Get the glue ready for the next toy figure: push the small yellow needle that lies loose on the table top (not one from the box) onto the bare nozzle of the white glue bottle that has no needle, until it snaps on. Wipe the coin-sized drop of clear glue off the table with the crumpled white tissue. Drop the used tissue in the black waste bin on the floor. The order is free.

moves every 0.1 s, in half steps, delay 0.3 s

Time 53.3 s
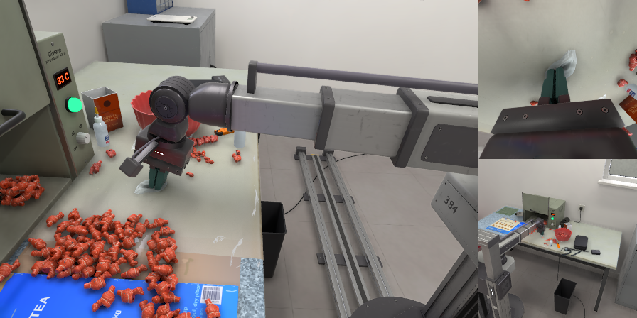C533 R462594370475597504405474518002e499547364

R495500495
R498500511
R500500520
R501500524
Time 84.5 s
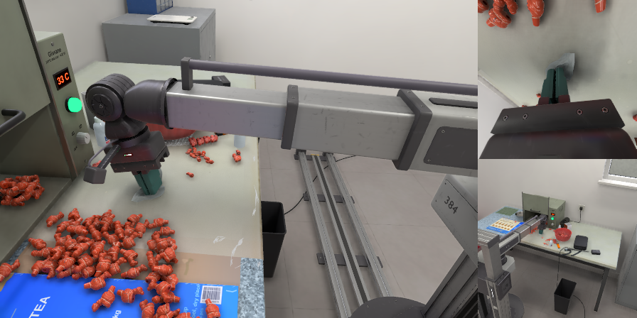C533 R461594365525597496405526517002e473547364

R508500527
R507500523
R504502507
R500502490
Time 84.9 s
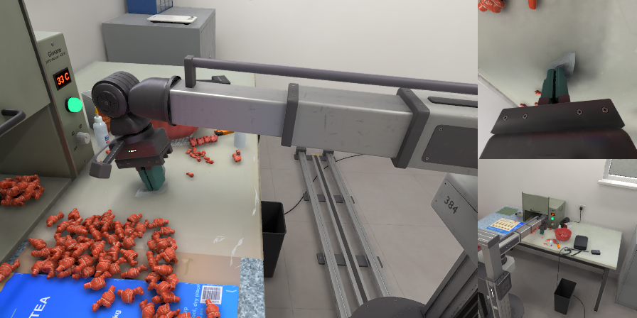C533 R462594369525597495405526517002e474547367

R499500476
R498500472
R496500472
R497500476
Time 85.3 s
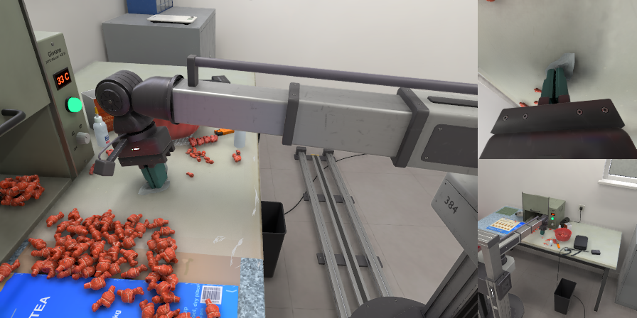C533 R463594370525597496405525517002e475548368

R500502492
R504502511
R507500523
R508500529
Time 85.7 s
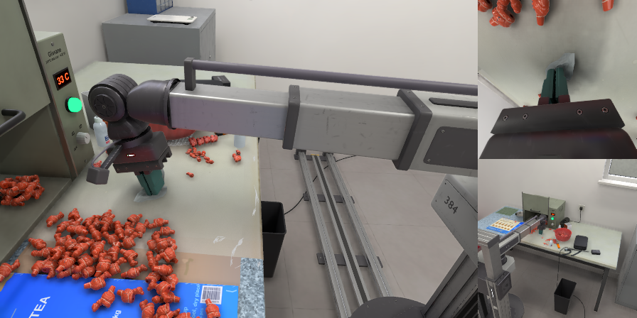C533 R462594365525597496405526517002e475547364

R508500529
R507500523
R504502507
R500500490
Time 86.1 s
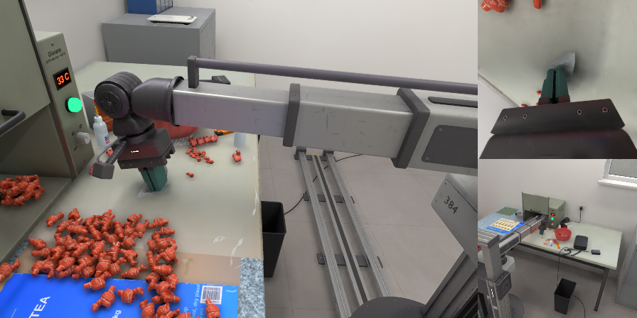C533 R463594369525597495405526517002e476547366

R499500478
R498502472
R498500472
R497500476
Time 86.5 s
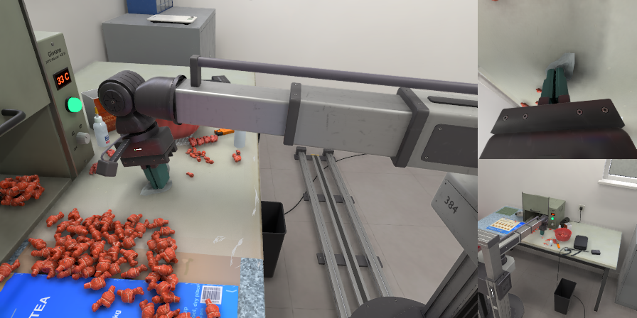C533 R464594370525597495405526517002e476547368

R500502492
R504502511
R507500523
R508500529
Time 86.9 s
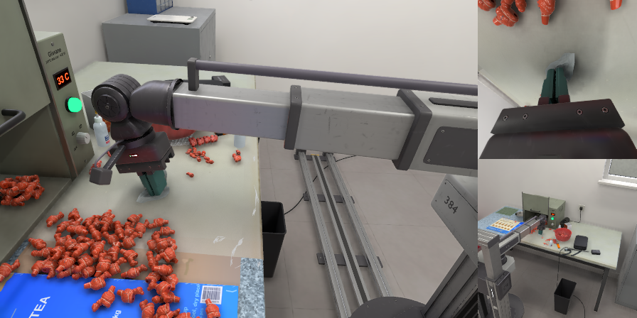C533 R464594365525597496405526517002e476547363

R508500529
R507500525
R504502507
R500500488
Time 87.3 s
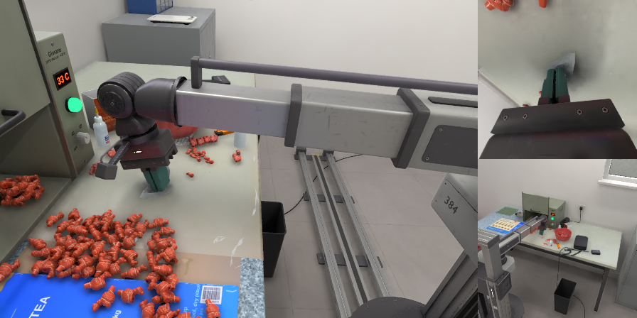C533 R465594369525597495405526517002e477547366

R499500476
R498502472
R499500474
R497500474
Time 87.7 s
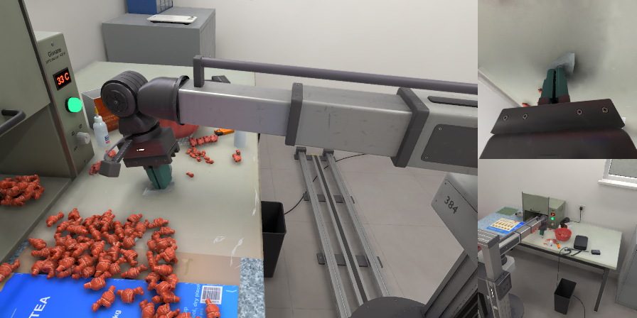C533 R465594369525597495405526517002e478547368

R498502482
hold
R500500498
hold
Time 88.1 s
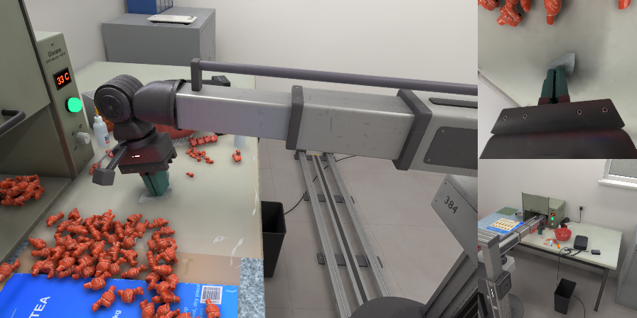C533 R465594364525597496405526517002e477547363

hold
R500498498
R500486498e500486498
R500470500e500470500
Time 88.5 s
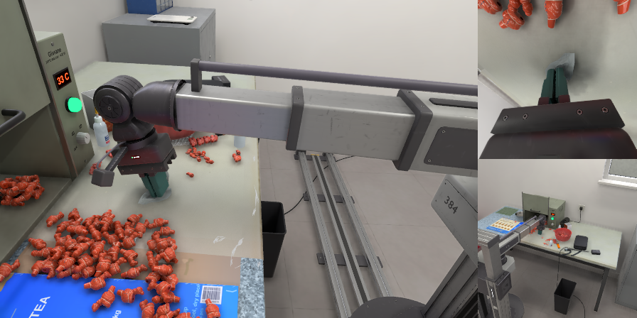C533 R465594364525597495405526517002e477547362

R500454502e498458500
R500444500e496454501
R500442500e496454501
R500442500e498454500
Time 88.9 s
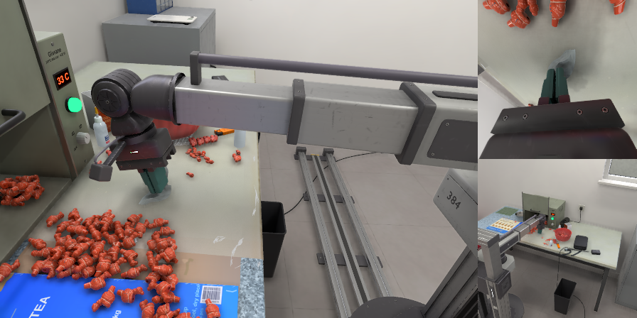C533 R465590364525597495405526517002e477545362

R500442500e498456500
R500442500e498454500
R500444500e500454500
R500444500e500454500
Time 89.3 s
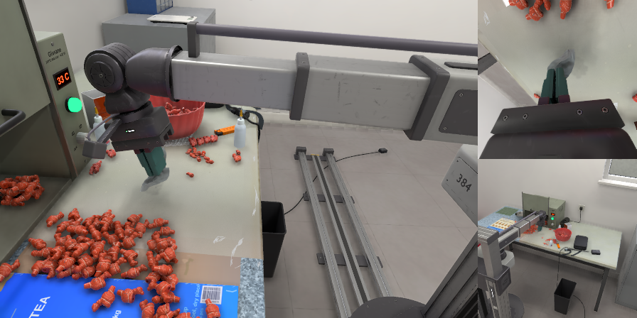C533 R465580364526596495405527517002e477534362

R500450500e502454500
R500464500e504462499
R500482500e502482500
hold
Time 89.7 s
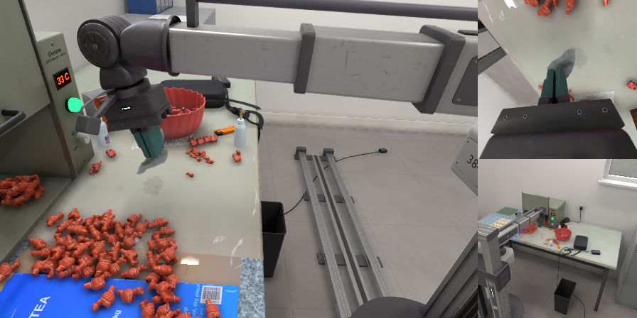C533 R465570364526596495405527517002e477524362

R500502500
hold
hold
R504500518500500502500
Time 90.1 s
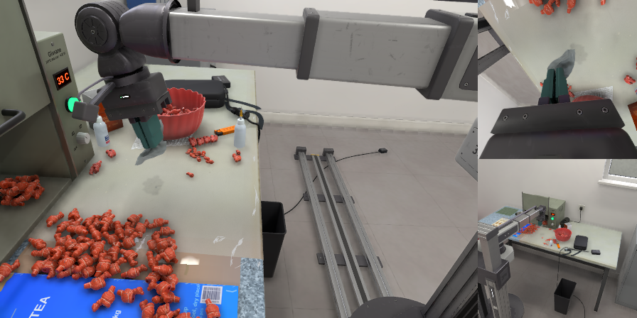C533 R465567364525597495405526517002e477519362

R506502538503500504500
R508502549504500507500
R510504551504500507500
R514502556504500507500
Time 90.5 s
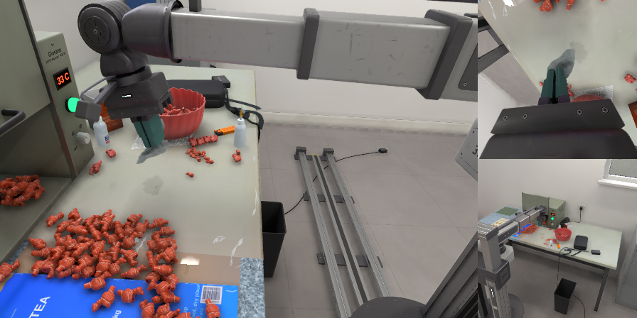C533 R465567366525597496405525517002e478520363

R514502560504500509500
R518504566504500509500
R520504567504500509500
R521502571504500511500
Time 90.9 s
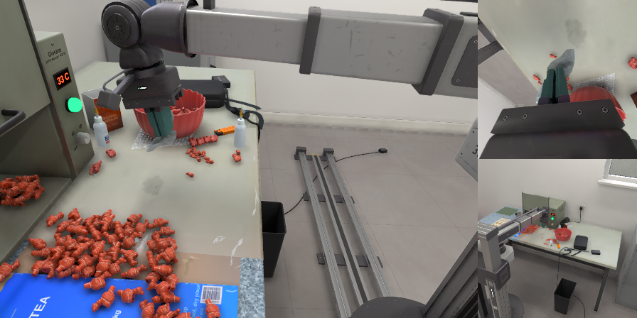C533 R467567377519598498403519518002e482520372

R523502573504500511500
R528502576504500511500
R532502577504500511500
R535500579505502513500
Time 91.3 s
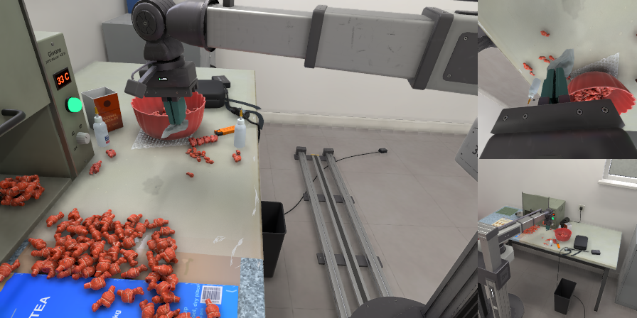C533 R472568392511599500402511518002e489520383

R538500578505502513500
R543500579505500513500
R545498579505500513500
R547498578507500513500
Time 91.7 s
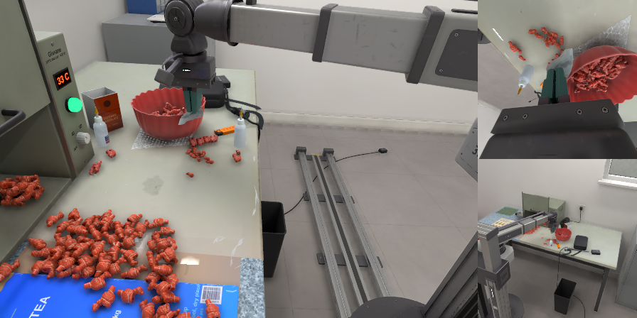C533 R478568409502600503402502519002e498520395

R551498577507500513500
R554498575507500513500
R556498574505502513500
R558496572505502513500
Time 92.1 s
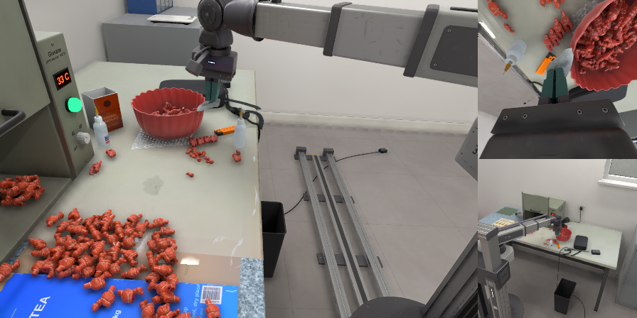C533 R488568425493600506402492519002e511519408

R559496568504500511500
R560494565506500511500
R562496563506500511500
R561494557504502511500
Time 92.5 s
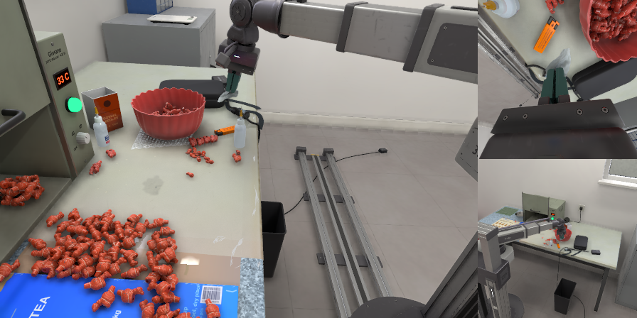C533 R500567441483598509404481519002e526520419

R560494555504502511500
R560494553504500511500
R557494548504500509500
R556494544504500509500
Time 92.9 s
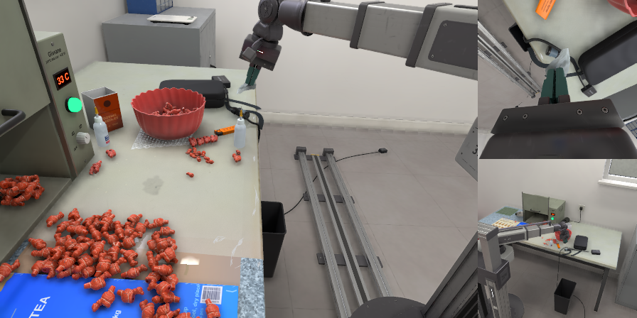C533 R513566454475596513406472519002e540519429

R553494540504500509500
R550494537504502507500
R548496533504502507500
R545496530503500505500
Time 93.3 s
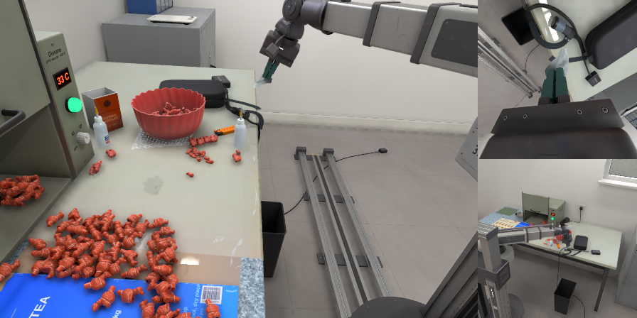C533 R525565464467593515408465518002e554519436

R538496525501500506500
R521496514
R507498507
hold
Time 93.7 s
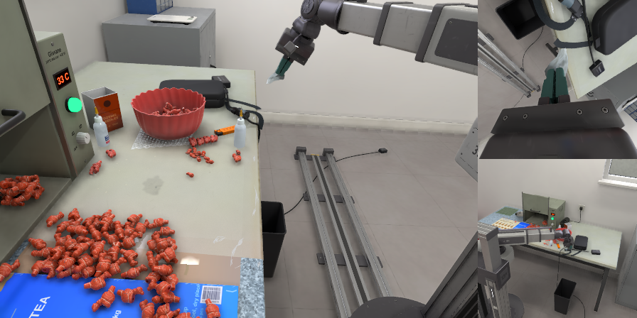C533 R535564471462591517410460517002e565520441

hold
hold
hold
hold
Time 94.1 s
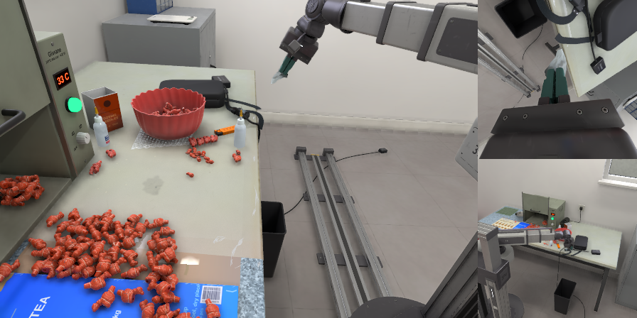C533 R536564473462591517411459518002e568519443

R500502498
R500506498
R500512500e502514498
R500520502e502520500
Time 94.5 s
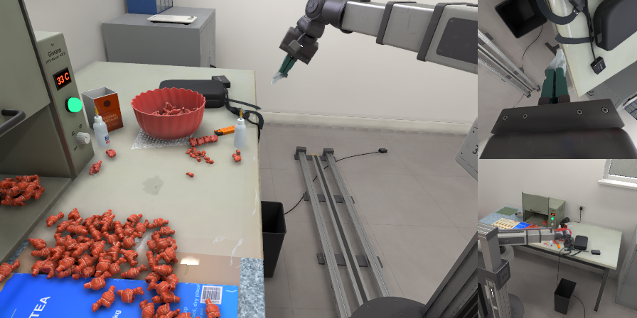C533 R536564472462591517411459518002e567519442

R500528500e502528500
R500534500e502534498
R500540500e500540498
R500546500e500542500
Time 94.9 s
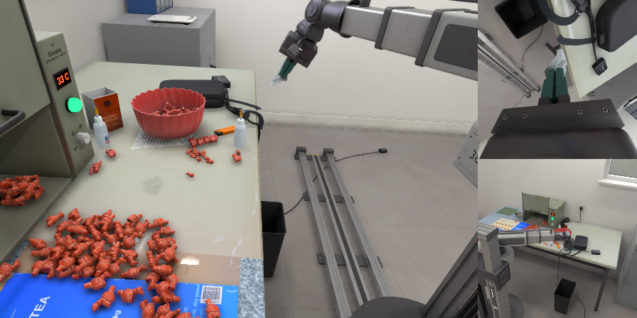C533 R536567472462591517411459518002e568522442

R500552500e498546500
R500556500e496546501
R500558500e496546501
R500556500e498544500
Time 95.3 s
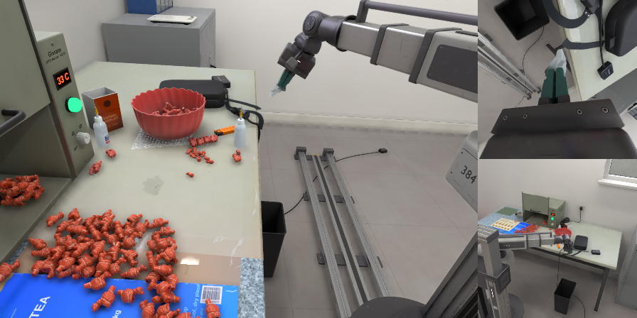C533 R536576472462591517410459518002e567530442

R500556500e500546500
R500554500e500546500
R500556500e500546500
R500556500e500546500
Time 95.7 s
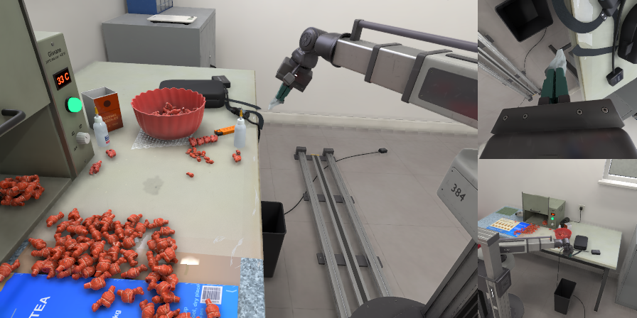C533 R536586472463591517410460518002e567540443

R500556500e500544500
R500556500e500546498
R500556500503500504500e500546498
R500556500e500544500
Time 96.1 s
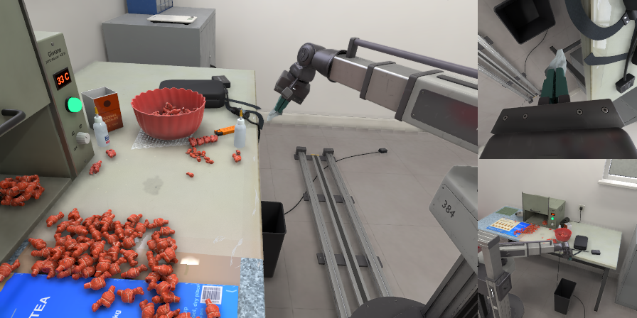C533 R536596472463591516410460518002e567550443

R500556500e500544500
R500558500e498544500
R500556500e500546500
R500556500e500544500
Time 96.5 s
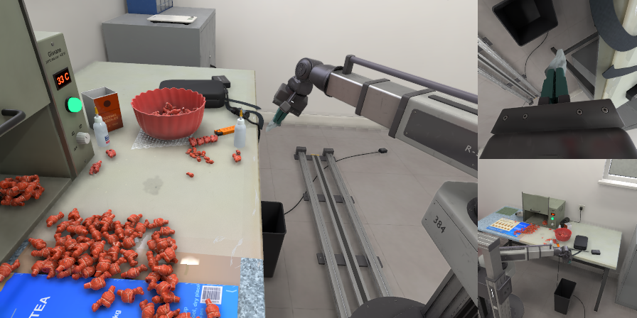C533 R536606472463591517410460518002e567560442

R500556500e500544500
R500556500e498544500
R500558500e498544500
R500558500e498544500
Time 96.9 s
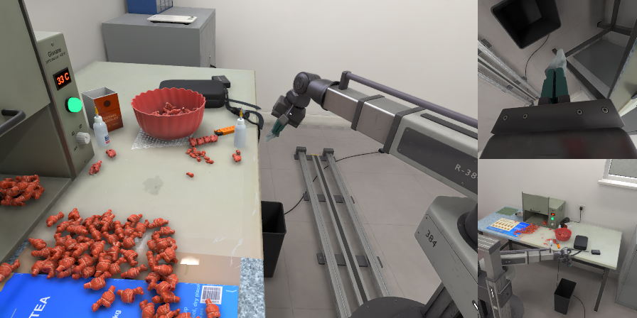C533 R536616472463591517410460518002e567570442

R500558500e500544500
R500556500e500544500
R500556500e500544500
R500554500e500544500
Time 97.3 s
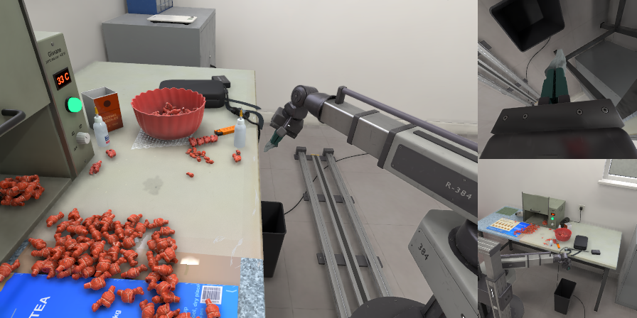C533 R536626472463591517410460518002e567580443

R500556500e500546500
R500556500e498544500
R500556500e498544500
R500556500e500546500
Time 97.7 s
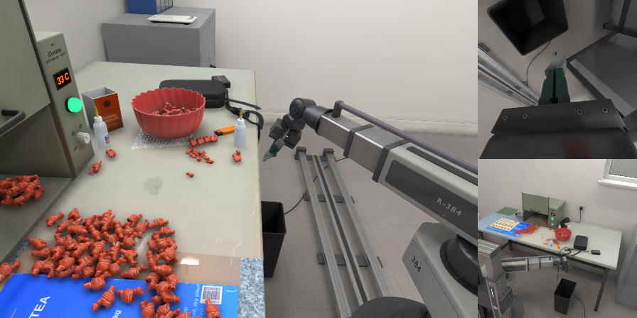C533 R536636472463591517410460518002e567590442

R500556500e500546500
R500554500e500546500
R500556500e500546500
R500556500e500544500
